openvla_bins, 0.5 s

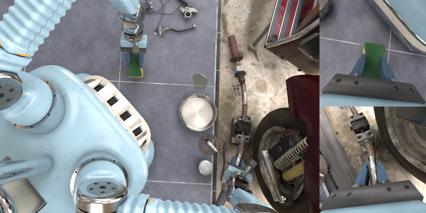R 322 230 1110, 25 -32 91, 92 38 -12, 25. L -99 -171 1062, -4 65 76, -100 -6 0, 41. Camera 1101, 0 -11 -99

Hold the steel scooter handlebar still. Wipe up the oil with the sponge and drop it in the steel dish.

128 128 128 128 128 128 0 197 122 129 125 121 57 104
